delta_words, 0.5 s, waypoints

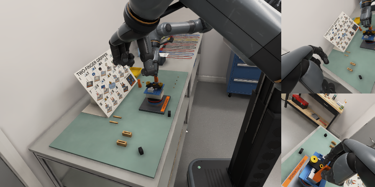R 42 455 881, 2 100 -5, -35 -4 -94, 15, tips 17 31 123, 25 63 125, 6 62 125, -13 41 65. L -30 197 400, 0 100 0, 65 0 -76, 32, tips 17 -13 109, 27 -79 110, 6 -44 75, -13 -40 67. Base. Camera 660, -5 55 83, 100 9 0

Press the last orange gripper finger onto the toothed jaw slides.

R left 31 up 15 away 50 tipleft 1 open 7t500497500i500503499m500504500r500500501 L right 0 open 1t500501500i500500500m500500500r500500500 B500500500
